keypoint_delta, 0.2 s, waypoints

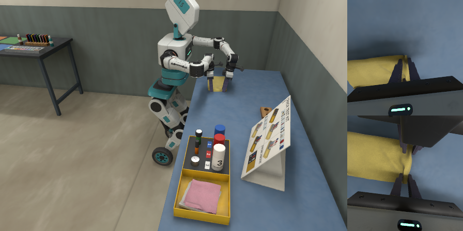R 281 873 1619, 15 99 2, -11 4 -99, 19. L 374 873 1608, -14 99 4, -11 3 -99, 19. Base. Camera 888, -1 57 82, 100 1 0

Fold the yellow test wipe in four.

R501503506498501488500499508 L502502504500500513498500493 B500500500
